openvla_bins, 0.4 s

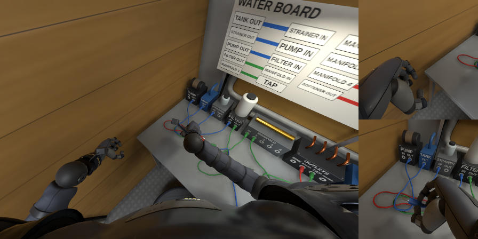R 29 59 660, -39 25 88, 62 -64 46, 3, tips 18 34 106, 18 58 108, 7 45 63, -10 43 56, -22 42 51. L -272 143 576, 44 32 84, 46 72 -52, 14, tips 17 -27 106, 17 -67 108, 7 -43 75, -10 -40 66, -22 -39 59. Base. Head -6 54. Camera 703, 0 -58 -81

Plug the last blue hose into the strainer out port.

128 128 128 128 128 128 0 128 128 128 128 128 128 128 128 128 128 128 128 128 128 128 128 128 128 128 128 128 37 128 128 128 128 128 128 128 128 128 128 128 128 128 128 128 128 128 128 128 128
